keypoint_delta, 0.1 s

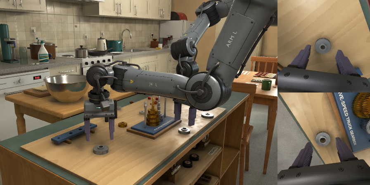R 190 359 970, 0 100 0, -64 0 77, 63. L -128 354 793, 0 100 0, -99 0 -17, 68. Base. Camera 425, 0 25 97, 100 -1 0

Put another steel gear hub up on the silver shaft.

R500516499501500500501500500 L500500500 B500500500
